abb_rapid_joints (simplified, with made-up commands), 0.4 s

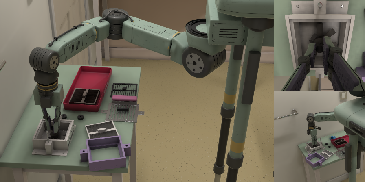R joints 35 94 -87 102 94 -92 -23, 713 141 798, 1 0 -100, -100 -1 -1, 12. Torso joints 580. Base. Camera 328 1284 1690, 8 -84 -54, -100 -9 0
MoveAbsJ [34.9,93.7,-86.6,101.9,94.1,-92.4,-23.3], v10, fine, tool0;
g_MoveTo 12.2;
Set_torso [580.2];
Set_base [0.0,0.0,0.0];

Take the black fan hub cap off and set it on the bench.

MoveAbsJ [36.8,97.3,-82.7,99.6,98.4,-95.9,-26.8], v150, fine, tool0;
g_MoveTo 0.5;
Set_base [-0.1,0.0,0.0];
